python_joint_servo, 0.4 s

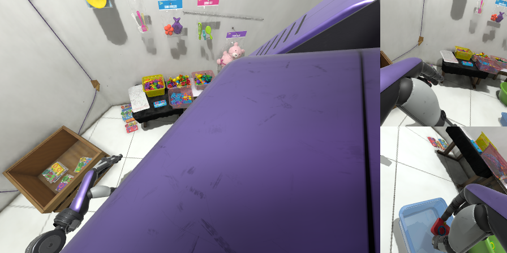R joints -34 23 -1 119 -22 -32 44, 294 -500 81, 0 -13 -99, 99 -13 2, 30, tips 26 45 217, 27 122 219, 11 79 109, -18 75 98, -39 74 89. L joints 22 28 -28 115 62 -49 16, 587 28 349, -26 -71 -65, -91 40 -8, 168, tips 26 18 216, 37 -182 218, 7 -183 219, -22 -184 213, -49 -181 180. Torso joints 87. Camera 209 -57 1093, 28 -43 -86, -83 -56 1
right.servo_j([-0.594, 0.399, -0.013, 2.081, -0.391, -0.563, 0.773])
right.gripper.move(0.030)
right.move_thumb(0.026, 0.045, 0.217)
right.move_index(0.027, 0.122, 0.219)
right.move_middle(0.011, 0.079, 0.109)
right.move_ring(-0.018, 0.075, 0.098)
right.move_little(-0.039, 0.074, 0.089)
left.servo_j([0.378, 0.482, -0.486, 2.012, 1.078, -0.859, 0.278])
left.gripper.move(0.168)
left.move_thumb(0.026, 0.018, 0.216)
left.move_index(0.037, -0.182, 0.218)
left.move_middle(0.007, -0.183, 0.219)
left.move_ring(-0.022, -0.184, 0.213)
left.move_little(-0.049, -0.181, 0.180)
torso.move(0.087)

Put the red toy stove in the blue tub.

right.servo_j([-0.543, 0.352, -0.021, 1.974, -0.428, -0.493, 0.775])
right.gripper.move(0.014)
right.move_thumb(0.027, 0.060, 0.214)
right.move_index(0.029, 0.106, 0.216)
right.move_little(-0.038, 0.074, 0.089)
left.servo_j([0.379, 0.482, -0.486, 2.012, 1.079, -0.860, 0.278])
